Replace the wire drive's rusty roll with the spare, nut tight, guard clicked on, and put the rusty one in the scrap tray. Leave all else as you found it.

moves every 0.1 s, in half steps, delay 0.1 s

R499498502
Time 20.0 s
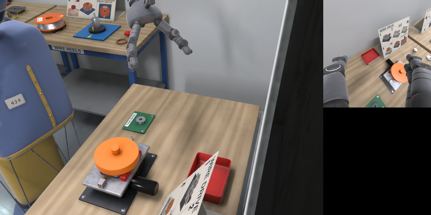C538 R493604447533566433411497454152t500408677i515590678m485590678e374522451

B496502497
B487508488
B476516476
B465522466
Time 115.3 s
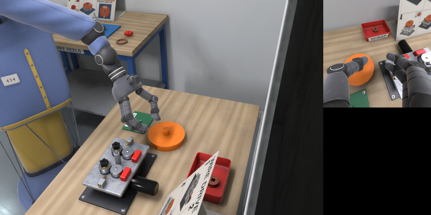C538 R482667449556570455441496420048t500464677i515534678m485534678e355540455

R545526554468442493500e520526484
R540530550472448495500e521538463
R527532533480464495500e517548444
R512528519489478496500e513550437
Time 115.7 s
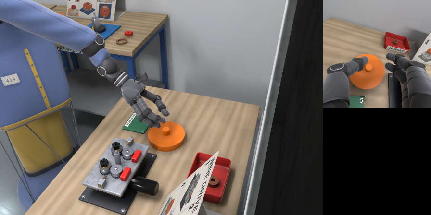C538 R492672460573559466475477406048t500464677i515534678m485534678e359546450

R505518510e505536453
hold
hold
hold
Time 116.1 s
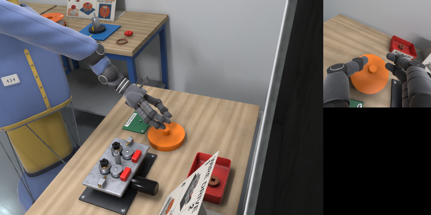C538 R493676461576557469481474405048t500464677i515534678m485534678e360550445

hold
hold
hold
R501510503
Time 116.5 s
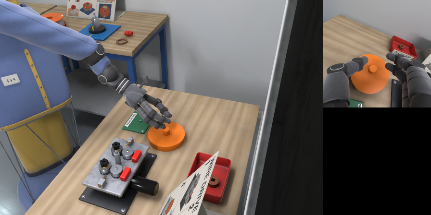C538 R493676461576557470481475405048t500464677i515534678m485534678e360550445

R501526504
R501540504
R501546503501500498500
R501540503e519536477
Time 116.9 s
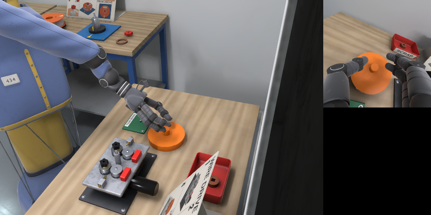C538 R493682462576557470481475405048t500464677i515534678m485534678e364555444

R499526504e512534472
R497512503
hold
hold
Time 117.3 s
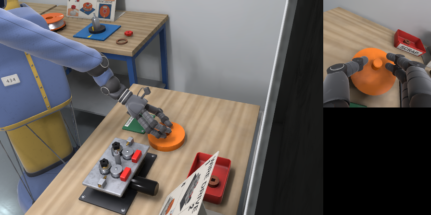C538 R493688462577557470481475405048t500464677i515534678m485534678e365559441

R501498503
hold
hold
hold
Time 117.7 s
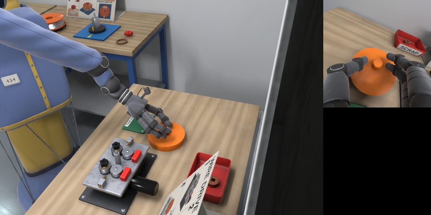C538 R493688462577557470481475405048t500464677i515534678m485534678e366560441

Rt500504500i500495500m500496500
Rt500512500i500487500m500488500
Rt500512500i500487500m500488500
Rt500512500i500488500m500488500
Rt500510497i500492497m500492498
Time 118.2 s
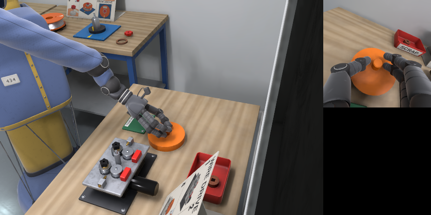C538 R493688462577557470481475405026t500475677i515523679m485524678e366560441

Rt500521490i500483493m500483493
Rt500532482i500476488m500474488
Rt500532482i500479490m500471487
Rt500530483m500466485
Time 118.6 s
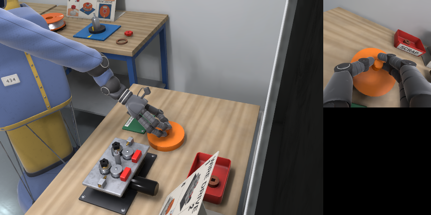C538 R493688462577557470481475405006t500484673i515501670m485525678e366559441

Rt500529485i500493498m500461483
R501496503t500528485
R499480502t500527486
R500460500t500525488i500497499m500464486
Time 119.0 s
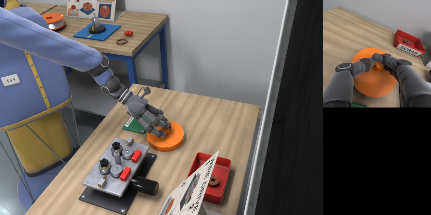C538 R493687462576557469481475405003t500486673i515496669m485526678e365559441

R497432497t500521490i500499500m500468488
R492410493t500516494i500503502m500471490
R479404480t500510496i500506503m500475491e433450485
R468410464t500505498i500509504m500479493e423452478
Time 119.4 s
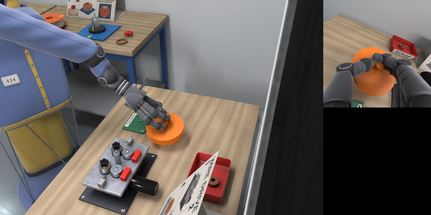C538 R492672460577557470481475405004t500486674i515498670m485526679e354549440

R455424446t500505498i500508504m500481494e414464462
R446442435501498503500e409476450
R440454429t500509497i500501501m500479493e407484445
R436464427e409490445
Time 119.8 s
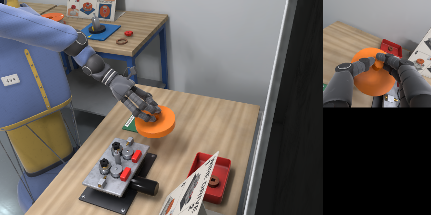C538 R481657448576557471482475405011t500482675i515507674m485524679e334542432

R437468425t500509497i500501500m500482494e408496447
R437468425t500508498m500484495e406500449
R435470425t500507498i500503501m500485495e403504450
R436474427t500506498i500503501m500486495e406508453
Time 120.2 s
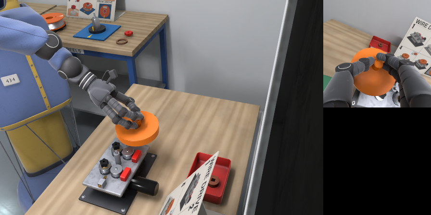C538 R467650431577557471482475405012t500481676i515507674m485523679e313541421

R440490429t500506498i500503502m500487496e417518452
R447512439t500505498i500503501m500488496
R468526464e463544447
R487528487t500504499m500489497e487552447
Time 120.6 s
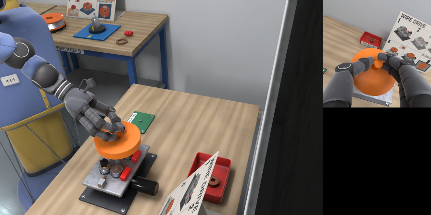C538 R454650416576557471482475405014t500480677i515511676m485523679e299547411

R498518499t500506498m500487496e498538463
Rt500509497i500498499m500486495
hold
Rt500509497i500499500m500487496
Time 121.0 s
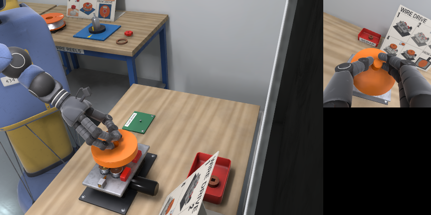C538 R454654415576558471482475405014t500479677i515511675m485522678e298551407

Rt500508497m500488496
hold
Rt500507497i500501500m500489496
hold
R501500504t500507498
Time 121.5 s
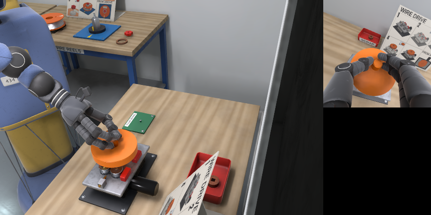C538 R454654415576558471482475405014t500479677i515511676m485522678e298551407

R501510504t500509497i500499500m500487496
R500520506497500501500t500513496i500496499m500484495
R501522504t500513495m500484494
R501520504t500511496i500498499m500485495
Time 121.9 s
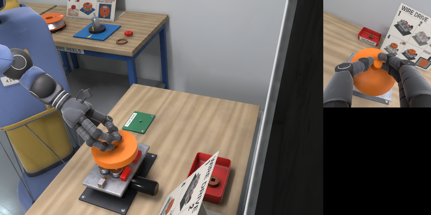C538 R454657416576558470482474405013t500480677i515509675m485522679e301552406

R501518504t500508497i500501500m500487495
R501518504t500505498i500504501m500489496
R501516503t500504499i500505502m500490497
R501516503
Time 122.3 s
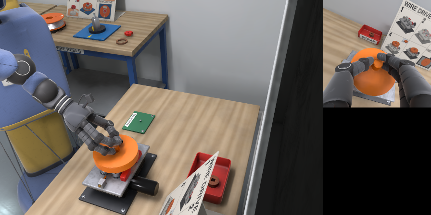C538 R454662416576558470482474405014t500480677i515510675m485522679e303555405

R499516504t500508497i500499500m500487496e505510491
R499514504t500509496e504510493
Rt500508497e504510493
R499510502
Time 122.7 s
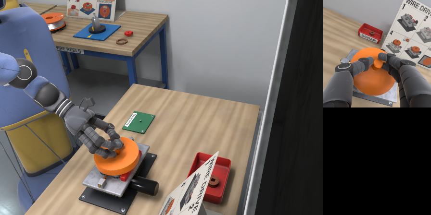C538 R454664416576557470482474405014t500481676i515511676m485523679e304555404

Rt500509497i500498499m500485495
hold
R499504502
R499498502m500484495
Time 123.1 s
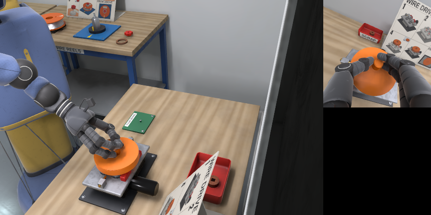C538 R454664416576557470482474405013t500481676i515509675m485523679e304556404

R499490502
R499490502
hold
Rt500508497i500501500m500487495
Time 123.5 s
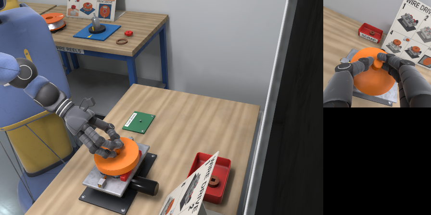C538 R454664416576558470482474405014t500479677i515509675m485522679e303555404

Ri500502501m500488496
Rt500505498m500491497
Rt500502499i500499500m500497499
Rt500499500i500499499m500501500
Rt500499500i500501500m500502500
Rt500497500i500504500m500503500
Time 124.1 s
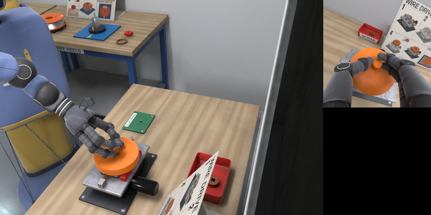C538 R454663416576558470482474405017t500477677i515509675m485523679e303555405

Rt500496500i500505500m500504500
Rt500489500i500517502m500511500
Rt500482499i500526502m500517499
Rt500477499i500531502m500522499
